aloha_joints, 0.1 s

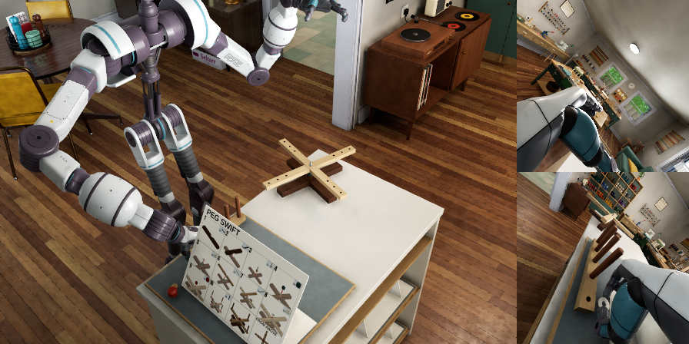R joints 84 64 -101 86 124 -39 -78, 661 -386 29, 13 -2 -99, 29 96 2, 10, tips 24 36 133, 26 79 135, 8 54 85. L joints 17 38 47 131 68 -71 79, 519 488 562, 68 -72 -12, -73 -68 -3, 119, tips 21 14 152, 30 -130 154, 6 -130 154. Torso joints 553. Base. Camera 1613 -1043 1329, -54 55 -64, 74 67 -6
[0.296, 0.668, 0.823, 2.287, 1.194, -1.236, 1.377, 1.00, 0.021, 0.014, 0.152, 0.030, -0.130, 0.154, 0.006, -0.130, 0.154, 1.463, 1.122, -1.765, 1.506, 2.158, -0.676, -1.360, 0.08, 0.024, 0.036, 0.133, 0.026, 0.079, 0.135, 0.008, 0.054, 0.085, 0.553, 0.000, 0.000, 0.000]

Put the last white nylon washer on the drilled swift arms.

[0.294, 0.667, 0.823, 2.287, 1.194, -1.236, 1.375, 1.00, 0.021, 0.013, 0.152, 0.030, -0.130, 0.154, 0.006, -0.130, 0.154, 1.516, 1.170, -1.769, 1.588, 2.093, -0.659, -1.298, 0.00, 0.024, 0.039, 0.132, 0.026, 0.076, 0.134, 0.008, 0.055, 0.082, 0.553, 0.000, 0.000, 0.000]
